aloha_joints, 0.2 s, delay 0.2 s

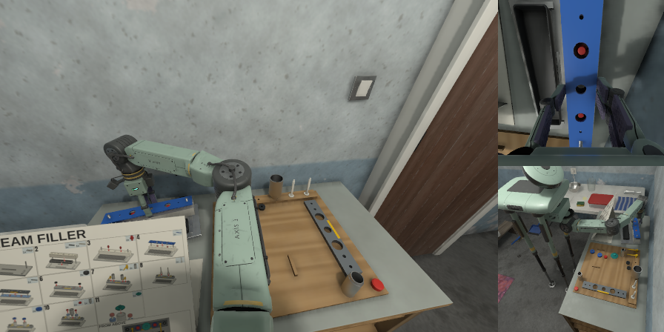R joints 9 98 -88 76 -82 94 -33, 756 293 870, 0 0 -100, 99 17 0, 51. Torso joints 612. Base. Head -9 34. Camera 244 -13 1361, 82 -12 -55, -15 -99 0
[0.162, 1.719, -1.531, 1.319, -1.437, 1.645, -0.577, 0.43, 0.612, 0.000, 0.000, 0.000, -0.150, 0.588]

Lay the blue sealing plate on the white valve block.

[0.165, 1.707, -1.540, 1.327, -1.446, 1.632, -0.575, 0.41, 0.612, 0.000, 0.000, 0.000, -0.150, 0.588]
